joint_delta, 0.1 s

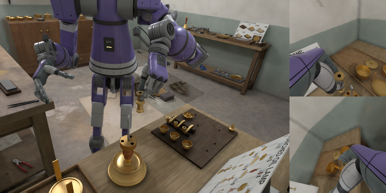R joints -4 10 4 138 32 -62 79, 395 -119 1044, 44 85 -30, 77 -52 -35, 96, tips 15 -12 123, 21 106 124, 4 106 125, -13 107 122. L joints 44 47 -28 123 38 -83 72, 485 182 1081, 15 -39 -91, -94 -35 0, 5, tips 15 -33 124, 16 -60 125, 7 -45 63, -10 -43 55. Torso joints 524. Base. Camera 1003 184 1365, -87 1 -49, -2 100 7

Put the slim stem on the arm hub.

R499500500501500500500500t500500500 L529454468484467478509495t502485495i503515494m500500501r500500500 B500500500
